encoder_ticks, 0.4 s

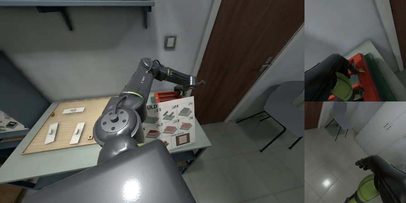R joints 128 92 -83 125 -85 96 -147, 330 -380 1210, 0 0 -100, 100 1 0, 96, tips 15 -12 123, 21 106 124, 4 106 125, -13 107 122, -28 104 102. L joints 94 60 -120 73 60 -70 105, 516 557 906, 0 1 -100, -19 -98 -1, 24, tips 15 -18 124, 16 -69 125, 6 -44 74, -10 -41 66, -21 -39 60. Torso joints 459. Base. Head 66 43. Camera 54 75 1434, 30 67 -68, 91 -41 0
3510,3100,1102,3474,1080,3145,373,96,15,-12,123,21,106,124,4,106,125,-13,107,122,-28,104,102,3119,2731,681,2882,2731,1250,3245,24,15,-18,124,16,-69,125,6,-44,74,-10,-41,66,-21,-39,60,459,0,0,2048,2798,2538

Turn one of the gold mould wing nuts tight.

3507,3103,1099,3477,1077,3141,373,96,15,-12,123,21,106,124,4,106,125,-13,107,122,-28,104,102,3096,2672,680,2780,2768,1284,3205,28,15,-18,124,15,-79,125,6,-44,74,-10,-41,65,-21,-39,60,462,0,0,2048,2797,2538
